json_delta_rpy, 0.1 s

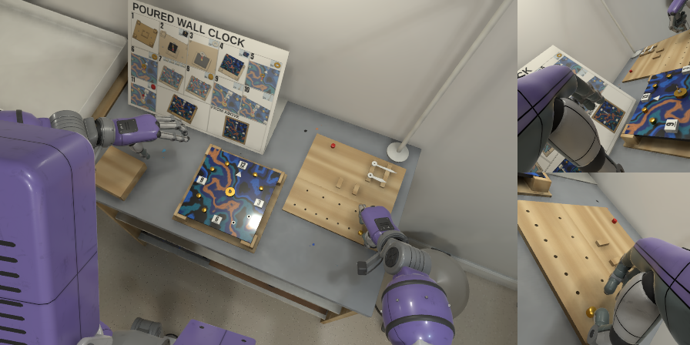R 481 -416 31, 7 3 -100, 91 40 7, 11, tips 17 29 107, 17 65 108, 7 44 74, -10 40 66. L 512 100 139, 21 -31 -93, -53 76 -37, 96, tips 15 9 124, 21 -102 125, 4 -102 125, -12 -103 122. Base. Camera 152 -238 1033, 37 11 -92, 28 -96 0

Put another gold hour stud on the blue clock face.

{"right": {"position": {"x": -0.4, "y": -0.3, "z": -4.9}}}
